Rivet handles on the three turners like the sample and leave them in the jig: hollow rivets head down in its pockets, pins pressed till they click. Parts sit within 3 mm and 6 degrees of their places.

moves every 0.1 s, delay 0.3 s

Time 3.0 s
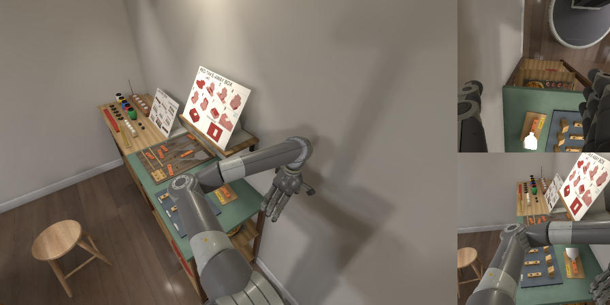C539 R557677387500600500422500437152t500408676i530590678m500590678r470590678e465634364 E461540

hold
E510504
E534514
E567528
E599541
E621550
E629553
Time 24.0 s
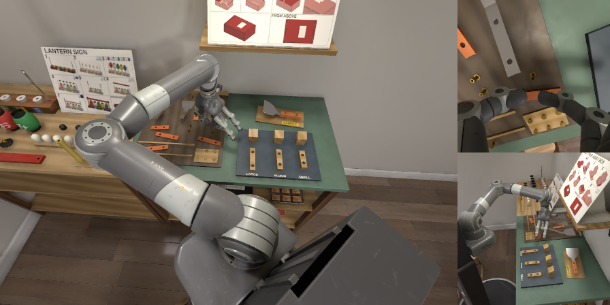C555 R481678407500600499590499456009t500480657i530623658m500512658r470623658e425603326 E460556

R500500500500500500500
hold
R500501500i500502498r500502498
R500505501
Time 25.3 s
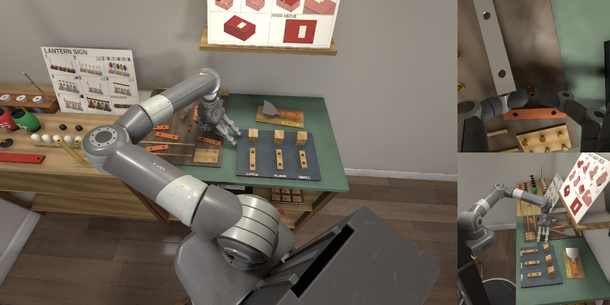C555 R481686408500600500591499459013t500480658i530623659m500517660r470623659e425607327 E460556

Rt500504500m500495500
Rt500504500m500495500
Rm500495500
Rt500499500m500499500
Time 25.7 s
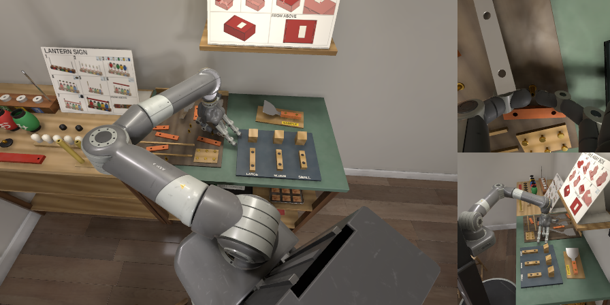C555 R481686408501600500591499459003t500485658i530622660m500512660r470622660e425607327 E460556

Rt500501499i500501499m500497498r500501499
Ri500498501r500498501
Rt500502499i500497502r500497502
Ri500498502r500498502
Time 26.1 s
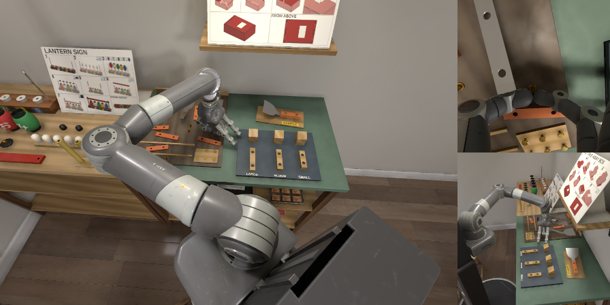C555 R481686408500600500591499459001t500485658i530622660m500509660r470622660e425607327 E460556

R500499500
R500493500500500499500i500502498r500502498
R500484500499499499500
R503474497499496497500
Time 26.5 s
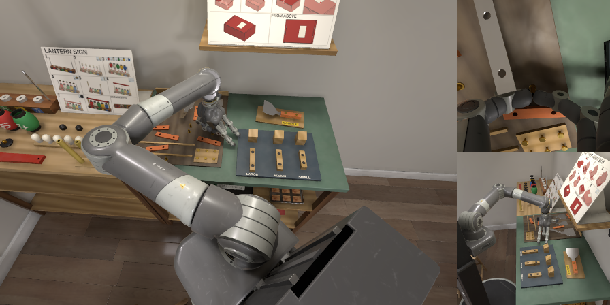C555 R481686408500600500591499459001t500486658i530615665m500509660r470615665e425607327 E460556

R509469492498494495500e499483492
R518477480498493495500
R528488470498494495500
R533496464498494494500
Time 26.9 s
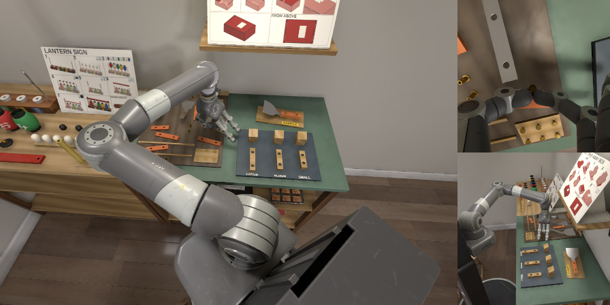C555 R484674405506600498593494465001t500486658i530611668m500509660r470611668e425601325 E460556

R534499464498493494500e495497487
R533500464498493494500e495500488
R534501464498494494500e495501489
R534501464498494494500e496501490
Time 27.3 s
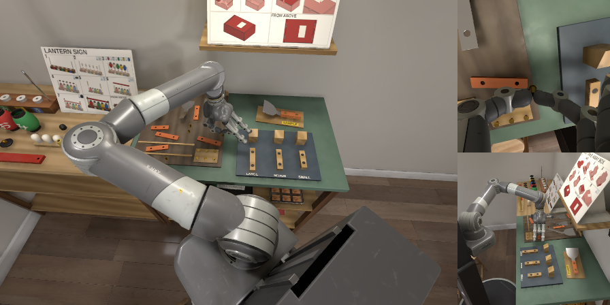C555 R497673392513599497596487474001t500486658i530611668m500509660r470611668e423597319 E460556

R533500464498494494500
R533500464498494494500
R532501465499495494500
R527505471499495494500
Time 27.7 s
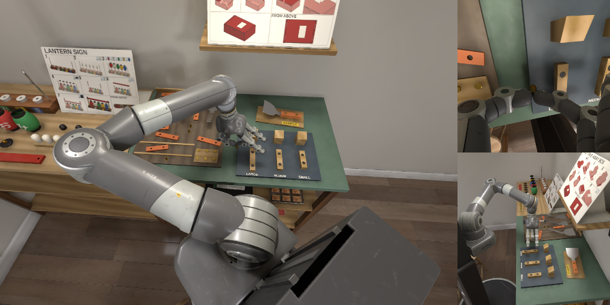C555 R512673375522598497596478483001t500486658i530611668m500509660r470611668e421596314 E460556

R519508479499495494500
R510511489499497496500e496516498
R503511497
R501507500
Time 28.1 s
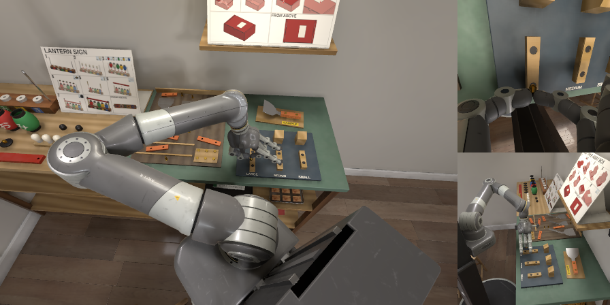C555 R524675362530595498595470492001t500486658i530611668m500509660r470611668e420598312 E460556

hold
R500500500
R500500501500499500500
hold
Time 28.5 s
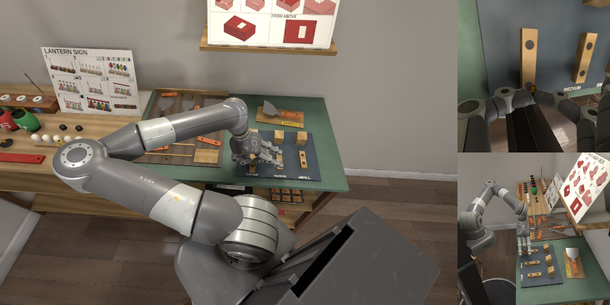C555 R525678362531595498595469493001t500486658i530611668m500509660r470611668e419602312 E460556

R500500500500500500500
hold
R499503499
R498506499
R498506499
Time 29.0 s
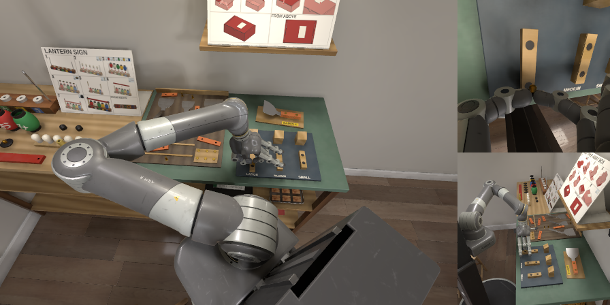C555 R525678362531595498595469493001t500486658i530611668m500509660r470611668e419602312 E460556

R499504500
R500503500
R499502500
R498501500
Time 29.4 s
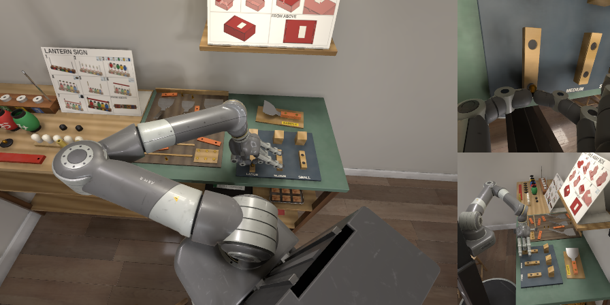C555 R524680361531595498595469493001t500486658i530611668m500509660r470611668e419603311 E460556

R497500500500500501500
R499500500500500504500
R501500500501500508500
R503501500501500511500
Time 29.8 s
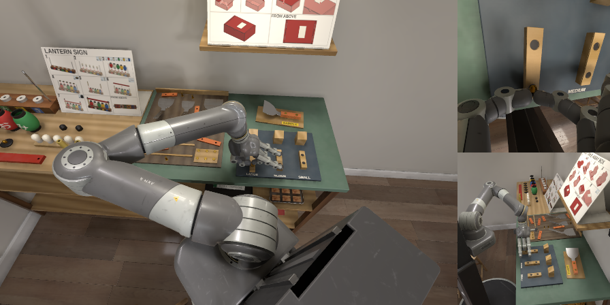C555 R523681362531595498595469493000t500486658i530611668m500509660r470611668e419603311 E460556

R504501500500500513500
R504501500501500513500
R504501500501500512500
R502501500501500508500
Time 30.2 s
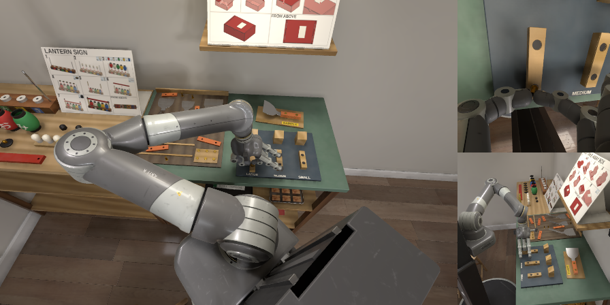C555 R524681362516599499598484493000t500486658i530611668m500510660r470611668e426591322 E460556

hold
hold
Ri500504497m500498499r500504497
Rt500501500i500502499m500499500r500502499
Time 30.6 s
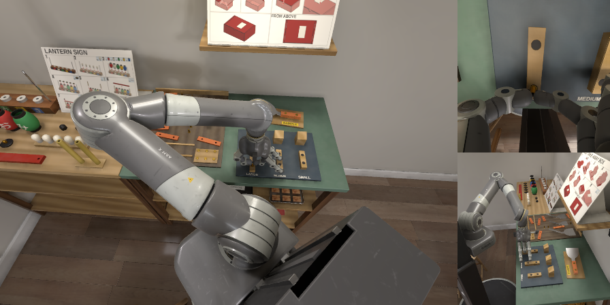C555 R524682361504600500600496493000t500486658i530611668m500510660r470611668e433582329 E460556

Rt500499500i500501500m500501500r500501500
Rt500497500m500502500
Rt500496500m500504500
R500500500t500495500m500505500
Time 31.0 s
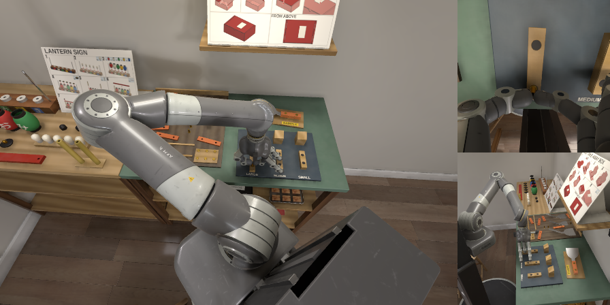C555 R524681362504600500600496493001t500486658i530612667m500510660r470612667e433582329 E460556

Rt500496500i500507495m500506500r500507495
Ri500510492r500510492
Ri500510492r500510492
Ri500509492r500509492
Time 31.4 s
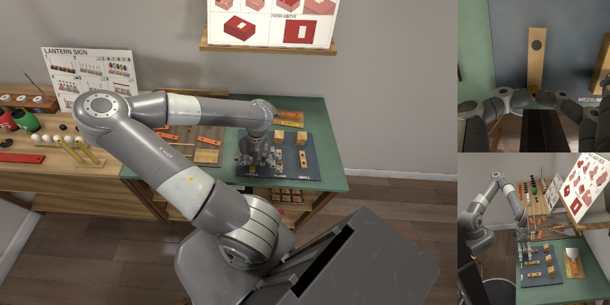C555 R524682362504600500600496493009t500482658i530611668m500514660r470611668e433582329 E460556

Ri500505496m500501500r500505496
Ri500505496r500505496
Ri500505496r500505496
hold
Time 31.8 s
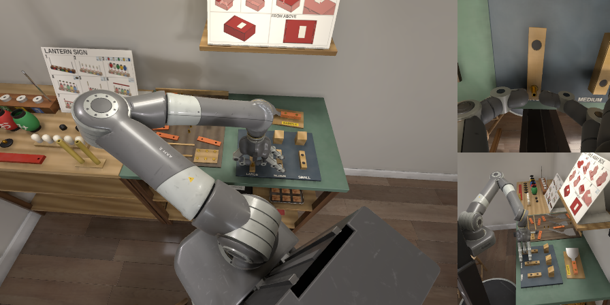C555 R524682362504600500600496493014t500480658i530620661m500517660r470620661e433582329 E460556

hold
R500492500t500501500m500499500
R498485501500501500500
R487486509500503500500
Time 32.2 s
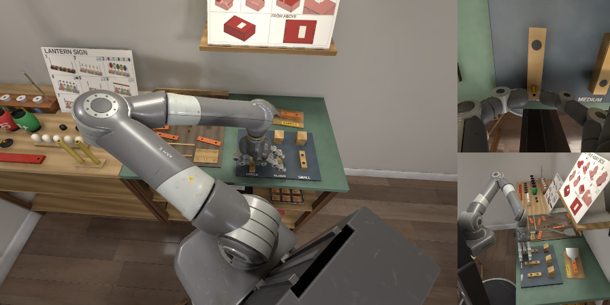C555 R524682362504600500600496493015t500480658i530624658m500518660r470624658e433582329 E460556

R474491518499505501500e487507483
R464495525499505500500e484514480
R460498528500505500500e484516480
R458500529500505501500e487516484
